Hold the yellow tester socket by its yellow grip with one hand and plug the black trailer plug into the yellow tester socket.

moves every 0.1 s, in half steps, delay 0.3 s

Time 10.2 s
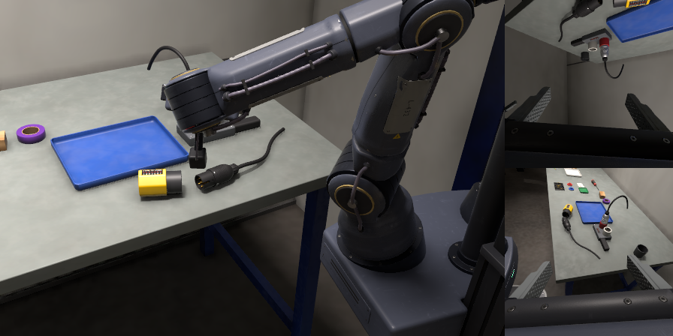C533 R594610562413547485470475592110e676560502 L488615472502544590401489508110e558558425

hold
R494504496500500498500 L498504502498502502500
R482510490500498496500 L496510506494506506500
R464520482500496494500 L490520510488512510500
R446530474500496490500 L484530514482518514500
R434538468500496486500 L480536518478520518500
R424542462500494484500 L480540522476522520500
R422544460500494484500 L480542522474522522500
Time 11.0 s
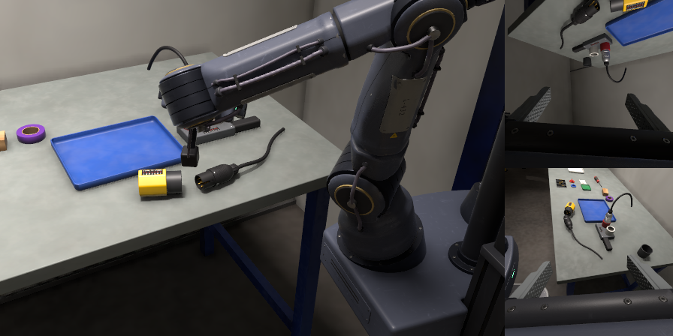C533 R589613559415550483468477592110e675560504 L487618474505549587402485515110e556557426

R422544462500494484500 L478540520474522522500
R424544462500494484500 L478538520476522520500
R424544462500494484500 L476540520476522520500
R424544460500494484500 L476540518476524522500
R424544460500494484500 L478538518476524522500
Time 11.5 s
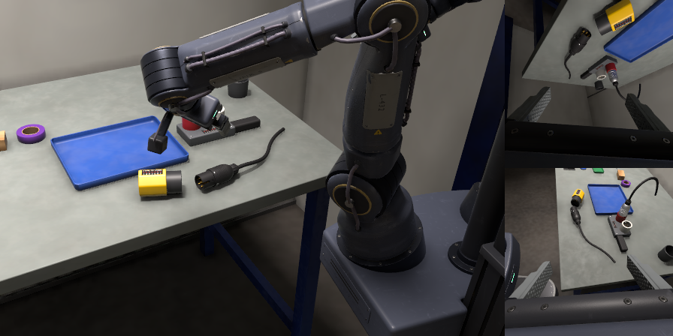C533 R569624550424562479460482590110e668560512 L481629479510569572411473538110e547557429

R424542462502494486500 L478538518476522520500
R422544462502494486500 L476538518474522520500
R422544460500494484500 L476538520474522520500
R424542460500494484500 L476538520476522522500
R426542462500494486500 L476536518476522522500
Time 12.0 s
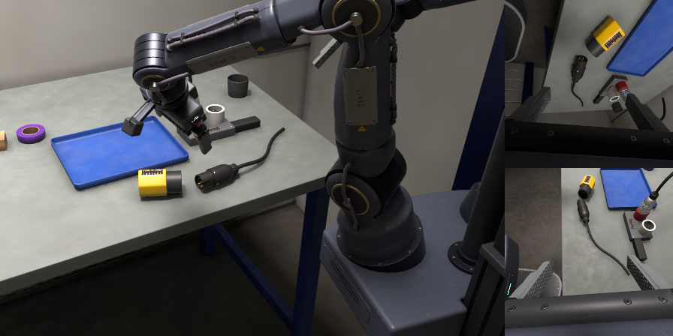C533 R549636540435572475453488587110e652563521 L475639485510584553427470562110e539557434

R426542462500494486460 L476536518476524522466
R426544462500494484460 L476536518476524520500
R426542462500494484460 L476536518476522520500
R426542462500494486500 L476534518476522522500
R424542462500494486500 L476534520474522522500
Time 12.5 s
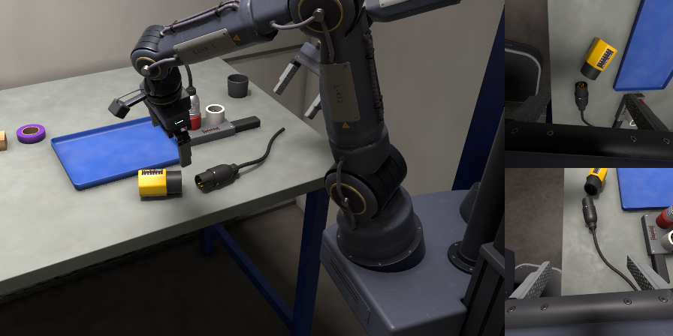C533 R528648531448580471447496584110e628568524 L468650490502595531448474582110e530558440

R424542462500494486468 L474534520474522522500
R424542462500494484500 L474534518476522520500
R430540462500494486500 L474532518476522520500
R434536466502494488500 L476530518478522520500
R448528474502496490500 L482524514482518516500
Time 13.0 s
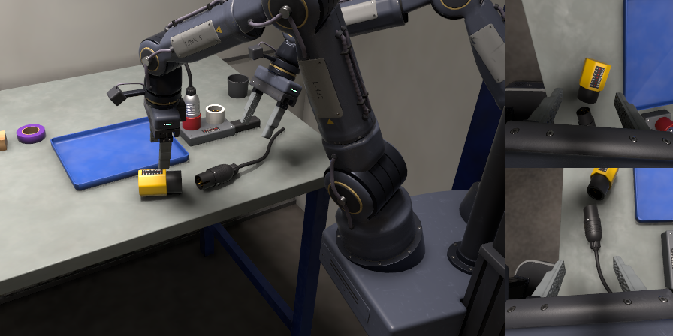C533 R508660521462587468442505581070e603579521 L460659495488599510470486594076e522561448

R464520480500498494500 L488516510488512512500
R482510488500500498500 L494506506492506508500
R494502496500500500500 L498502502496504504500
hold
L502498498
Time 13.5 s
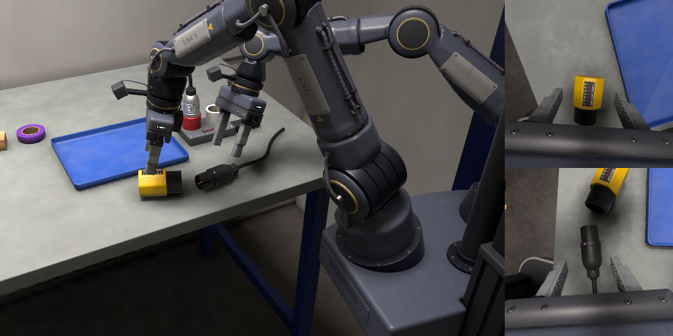C533 R493668514472590467439510579063e585596514 L455666499475597498486499599076e517564457

hold
hold
R504498498
R506496498 L504496496
hold
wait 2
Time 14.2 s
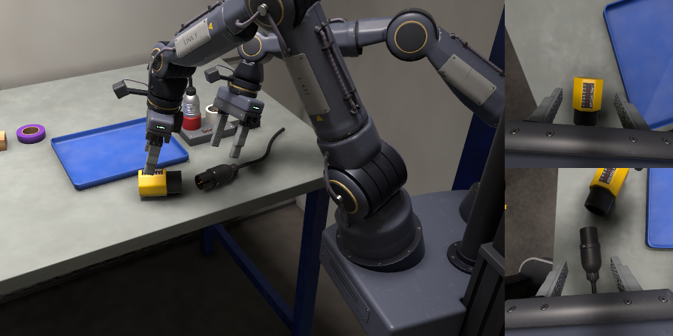C533 R493668514472590467439510579063e584598514 L455666499474597497487500599076e517564458

R500512498500498500500 L504514500
R500526496 L504530498
R498544494500498500500 L500550498
R498552490 L498560498
R498550490 L496558498
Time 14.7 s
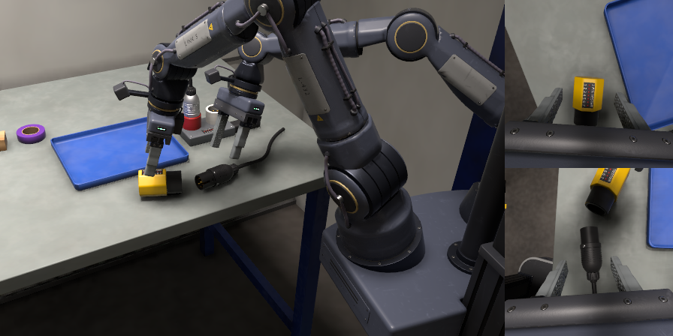C533 R493669514473590467439510578063e584598514 L455668499474597497487500599076e517564458

R496538492 L496544498
R498530494 L498534498
R500522494 L500526498
R502512496 L502514498
R502504498
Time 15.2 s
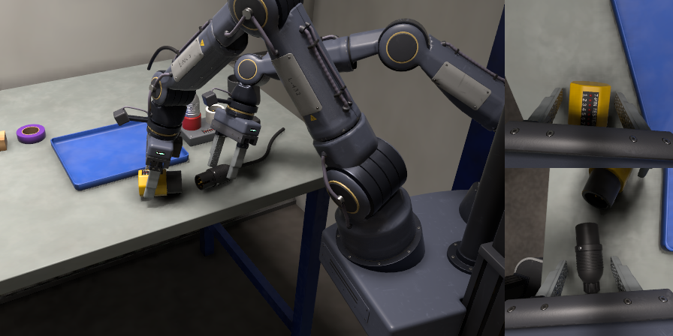C533 R492681512473590466438511578063e581603514 L454682499474597497487500599076e511568465

hold
R502498500500500500460 L502496500500498500460
R502498500500500500460 L502498500500498500460
R502498498500500500460 L502498500500500500460
R502498498500500500460 L502498498
R502498498500500500460
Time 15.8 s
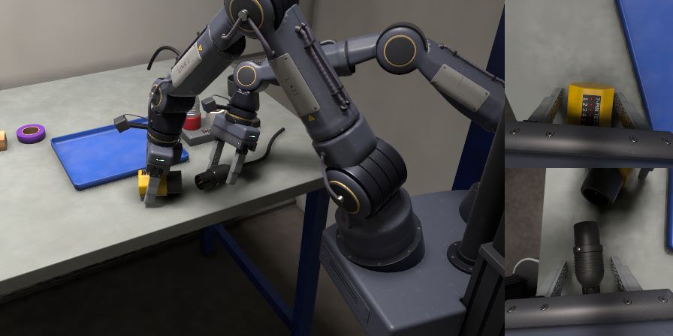C533 R491683512473590466438511578063e580605514 L454685499474597497487500599076e509570467

L502498498500500500460
L502498500500500500490
L502498500500500500490
L502498500500500500490
hold
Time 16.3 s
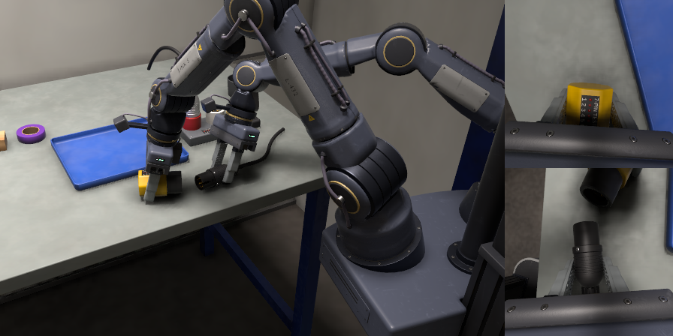C533 R491684512473590466438511578040e580605514 L454685499475597496487500599054e509570467

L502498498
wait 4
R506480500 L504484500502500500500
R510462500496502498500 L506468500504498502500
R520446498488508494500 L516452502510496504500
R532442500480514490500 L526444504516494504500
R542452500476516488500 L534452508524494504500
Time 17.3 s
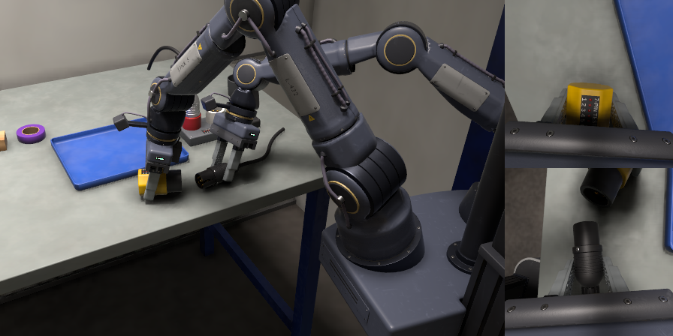C533 R492681512473590466438511578040e580605514 L454683499474597497487499599054e510569466

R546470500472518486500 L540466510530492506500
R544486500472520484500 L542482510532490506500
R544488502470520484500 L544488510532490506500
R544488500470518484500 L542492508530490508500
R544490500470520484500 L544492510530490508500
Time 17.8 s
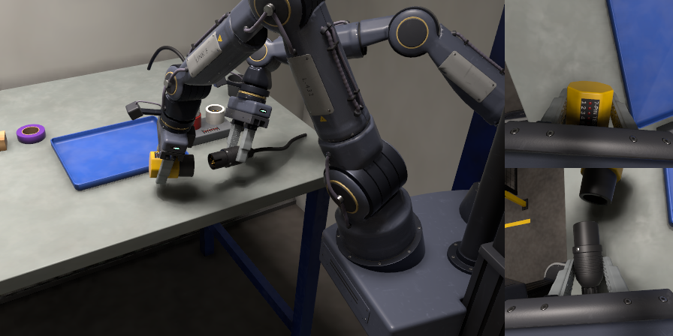C533 R500671512476585452452532581040e586598519 L461673501470594514481480596054e518563455

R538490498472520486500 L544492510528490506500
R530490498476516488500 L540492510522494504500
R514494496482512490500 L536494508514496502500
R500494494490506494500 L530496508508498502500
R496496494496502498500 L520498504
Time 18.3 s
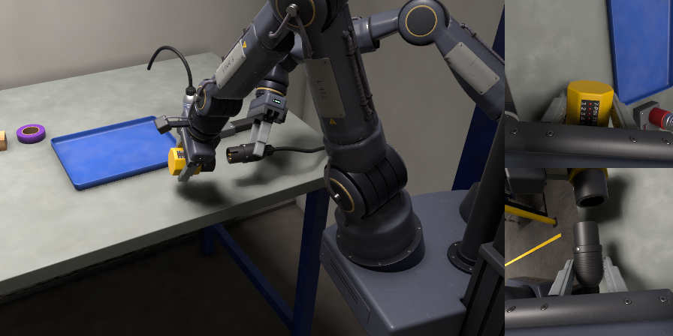C533 R510669512477573436472558576040e593596527 L471671503462586534475455586054e525560446

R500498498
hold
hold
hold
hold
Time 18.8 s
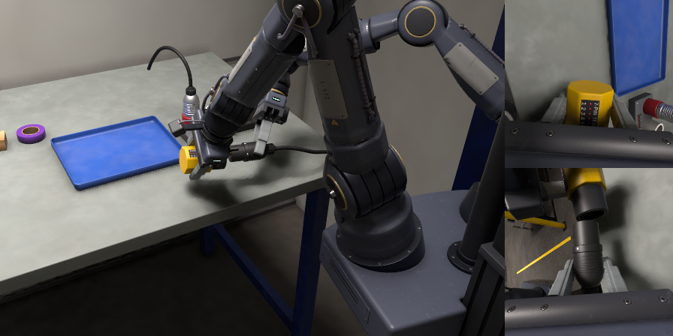C533 R510668511477569432477564573040e593597529 L476671505461584538475450583054e528559444

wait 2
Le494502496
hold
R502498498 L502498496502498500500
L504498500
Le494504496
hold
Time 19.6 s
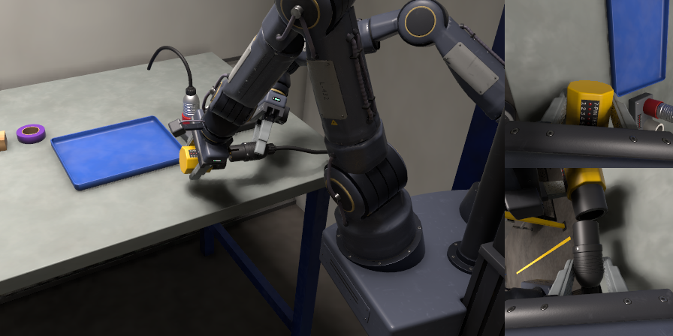C533 R510668511477570432477564573040e593597529 L476671505461584538474450583054e527559444

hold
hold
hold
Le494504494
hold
